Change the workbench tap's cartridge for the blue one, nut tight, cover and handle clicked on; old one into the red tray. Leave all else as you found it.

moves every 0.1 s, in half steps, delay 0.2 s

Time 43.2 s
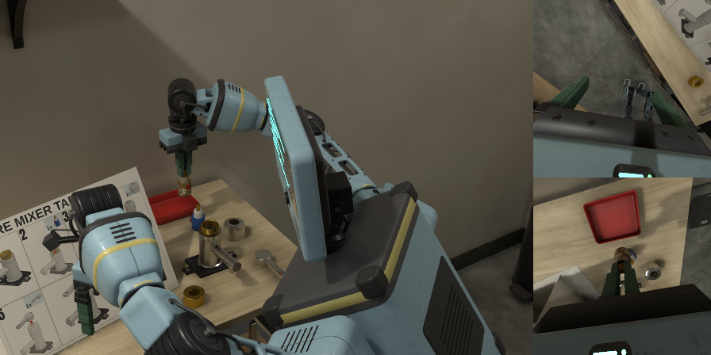C532 R457754664500600499584500555009e530723662 L437730503499600500533501594110e478696441

R487548524
R495530507
R500512502
hold
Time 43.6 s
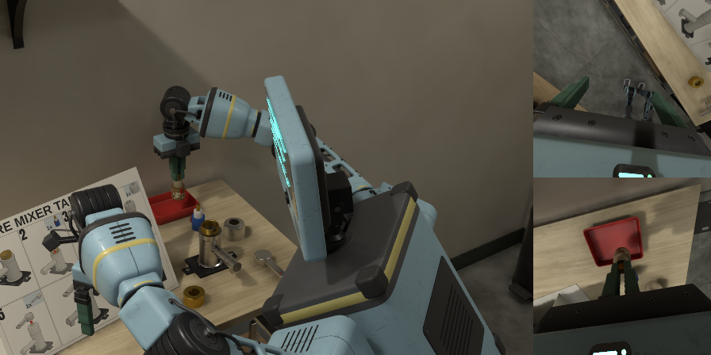C532 R452764673500600500584500555009e526727660 L436730503499600500533501594110e478696441

hold
hold
R500520498
R500542500
R500546502
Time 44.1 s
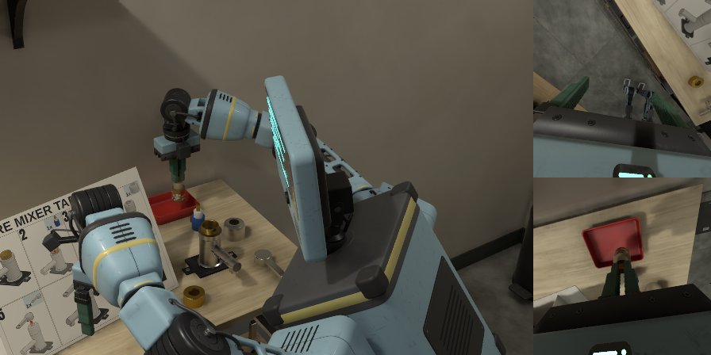C532 R452766673500600500584500555009e526728660 L437730503499600500533501594110e478696441

R500536500
R500522500
R502510500500498500521
hold
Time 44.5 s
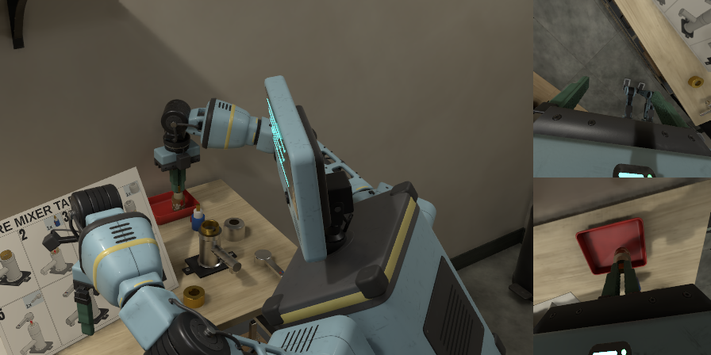C532 R452774673500600500584500555009e527732662 L437730503499600500533501594110e478696441

R500500500500500500500
hold
hold
hold
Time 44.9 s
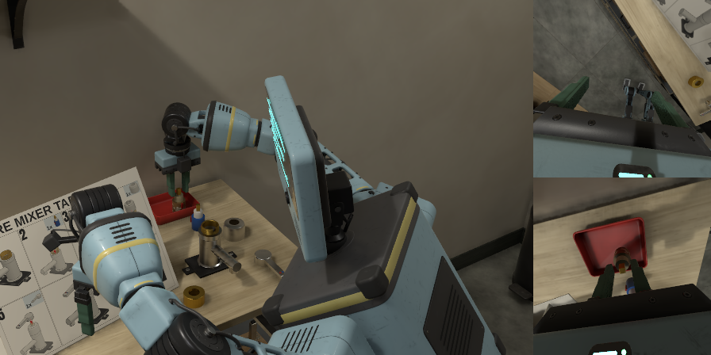C532 R452776673500600500583500556030e527733663 L437730503499600500533501594110e478696441

R500474500500502500500
R500452498500512500500
R505446493500544500500
R511456487500578500500e510474499
R518466480500594500500e521472506
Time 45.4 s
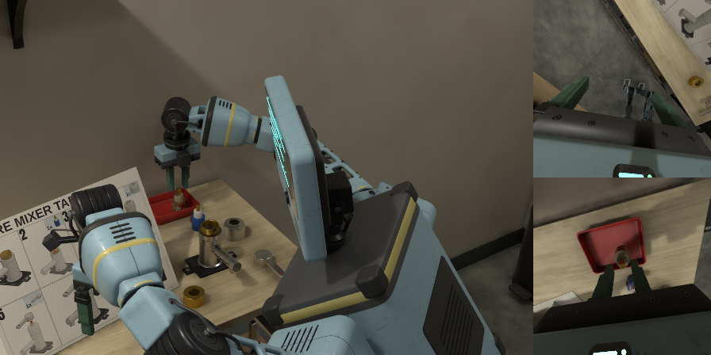C532 R452770673500600500585500552030e527730662 L437730503499600500533501594110e478696441

R523476475500598500500e525478511
R527486471500596500500e528486515
R527492469500596500500
R529498469500598500500
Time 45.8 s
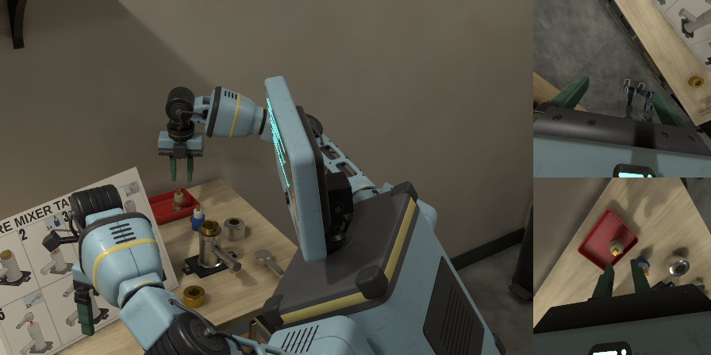C532 R456762669500600500599500489030e531725663 L437730503499600500533501594110e478696441

R528502467500598500500
R527510469500598500500
R525520471500598500500e523496511
R520530478500578500500
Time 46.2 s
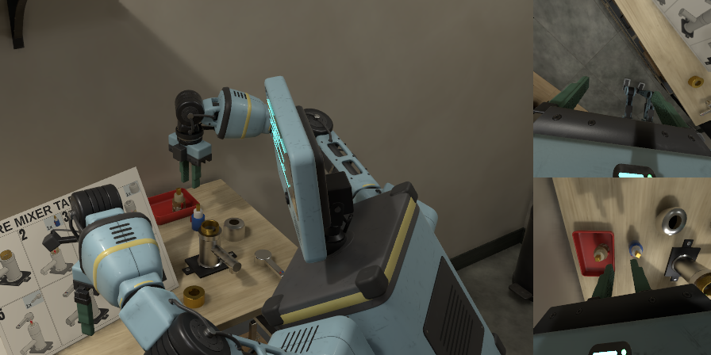C532 R462762662500600500567500425030e537724666 L437730503499600500533500594110e478696441

R513536487498552500500
R507530493498526500500
R504516498
R500504498500502500500
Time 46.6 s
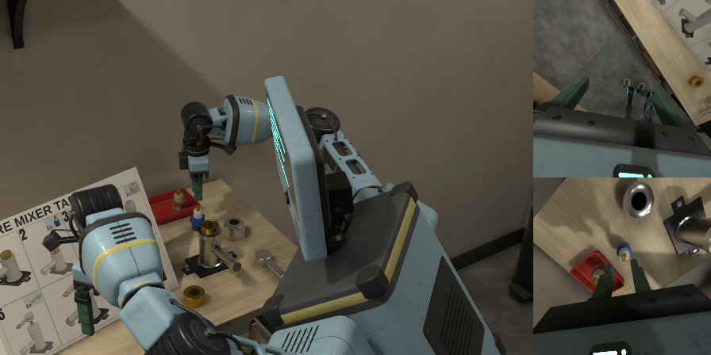C532 R466768657500600500515500401030e541725669 L437730502499600500533500594110e478696441

hold
hold
R500504500
R500514498
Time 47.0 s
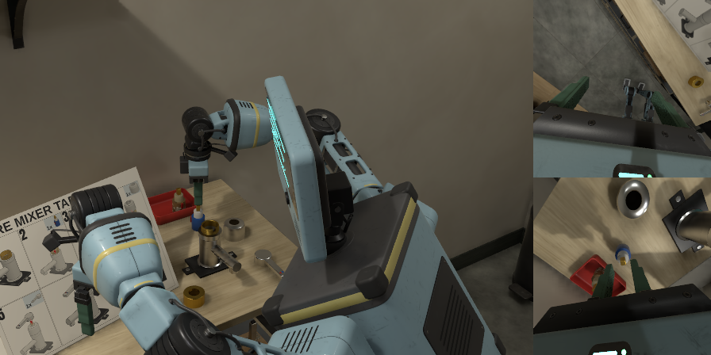C532 R467770657500600500510500401030e542726669 L437730502499600500533501594110e478696441

R502526498
R502530498
R502526498
R500516498
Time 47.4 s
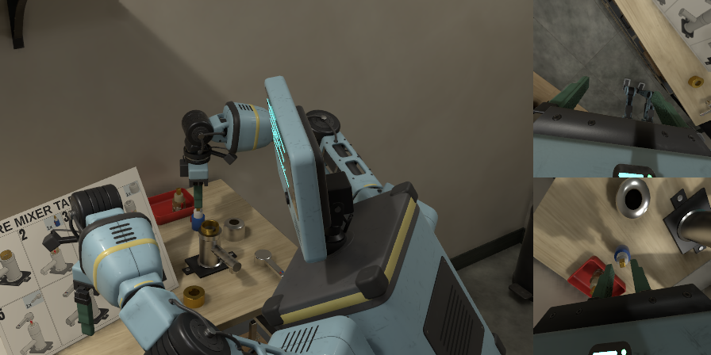C532 R467773656500600500510500401030e542727670 L437730502499600500533501594110e478696441

R500508500500500500470
hold
hold
R500500500500498500500
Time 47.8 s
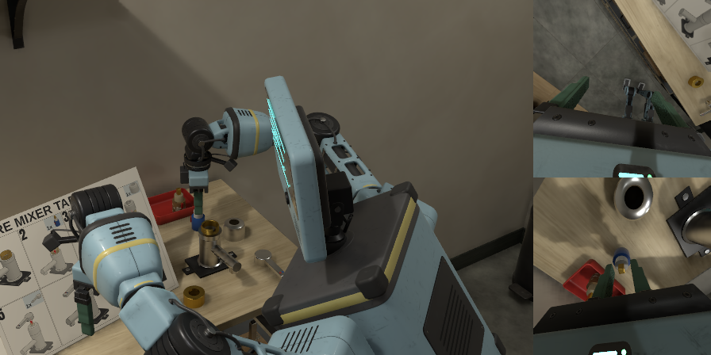C532 R467777656500600500510500401023e542729670 L437730503499600500533501594110e478696441

hold
hold
R500476500
R500448498500498500500
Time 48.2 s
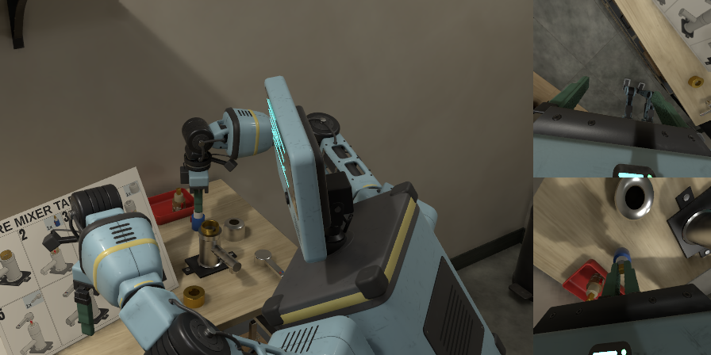C532 R467777656500600500511500401009e542729670 L437730503499600500533501594110e478696441

R501426494500484500500
R502416486500464500500
R507424469500438500500e494468487
R511436454500414500500e494468487
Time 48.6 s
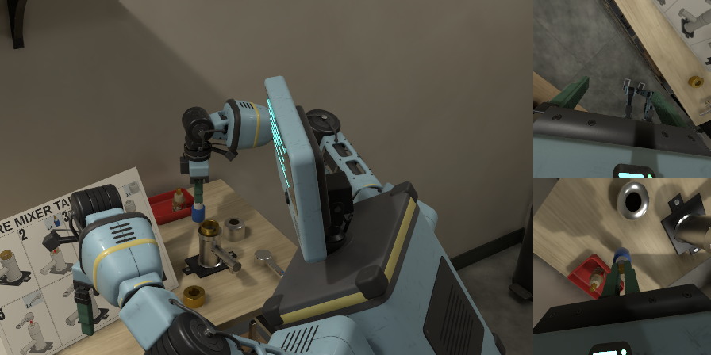C532 R467770656500600500513500401009e542725669 L437730503499600500533501594110e478696441

R516450444500404498500
R517458436500404498500
R517464434500404500500
R517464434498404500500
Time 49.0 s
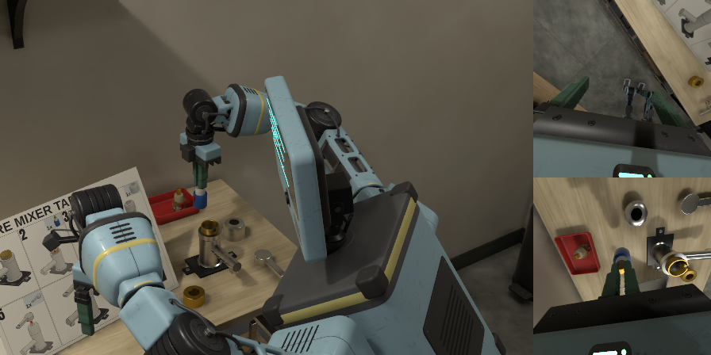C532 R469753646500600500569500427009e540719666 L437730503499600500533501594110e478696441

R517462434498402498500e486486485
R517464434500404498500e484482482
R517476434500410500500e482488484
R515492440498420500500e483500490
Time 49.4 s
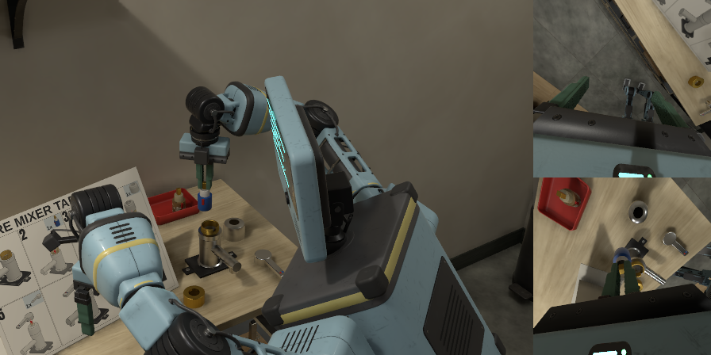C532 R473744632500600500600500493009e537717664 L437730503499600500533501594110e478696441

R511514458498444500500e488510497
R506530479500468500500e494514503
R501522492500486500500e500508504
R502510498
